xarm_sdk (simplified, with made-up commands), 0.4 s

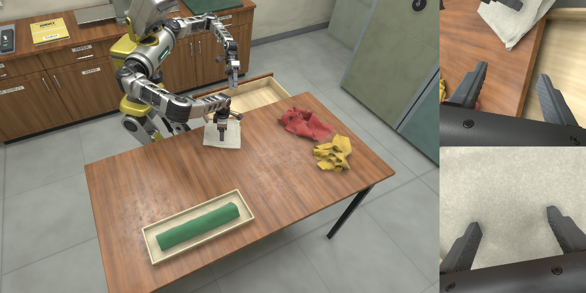R 428 -97 815, 0 0 -100, 23 -97 0, 80. L 418 129 939, 27 -68 -68, -47 52 -71, 61. Base. Camera 692 -1032 1845, -18 62 -76, 96 29 1
right.set_servo_cartesian([427.8, -97.2, 814.7, 179.9, 0.0, 13.1])
right.set_gripper_position(619)
left.set_servo_cartesian([418.2, 129.0, 938.8, -134.0, -10.4, -148.4])
left.set_gripper_position(469)
base.move(0.0, 0.0, 0.0)

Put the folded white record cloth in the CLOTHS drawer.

right.set_servo_cartesian([437.5, -67.3, 812.6, 180.0, 0.0, 28.0])
right.set_gripper_position(621)
left.set_servo_cartesian([418.4, 129.0, 938.7, -134.0, -10.4, -148.4])
base.move(0.2, 0.1, 0.0)
